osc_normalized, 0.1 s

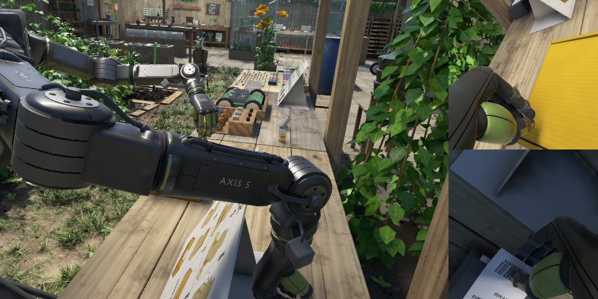R 434 -612 87, 48 -34 -81, -65 48 -59, 5, tips 15 35 124, 21 57 125, 4 54 126, -12 54 122, -28 55 110. L 568 91 134, 0 -18 -98, -3 98 -18, 0, tips 15 -41 124, 21 -51 125, 4 -49 125, -12 -51 122, -27 -53 109. Base. Camera 132 -898 514, 44 82 -37, 89 -45 5

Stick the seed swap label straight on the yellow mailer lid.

[0.000, 0.000, 0.000, 0.000, 0.000, 0.000, 1.00, -0.002, 0.007, 0.000, 0.000, -0.008, 0.000, 0.000, 0.000, 0.000, 0.000, 0.000, 0.000, 0.000, 0.000, 0.000, 0.000, 0.000, 0.000, 0.000, 0.000, 0.000, 1.00, 0.000, 0.000, 0.000, 0.000, 0.000, 0.000, 0.000, 0.000, 0.000, 0.000, 0.000, 0.000, 0.000, 0.000, 0.000, 0.000, 0.000, 0.000]
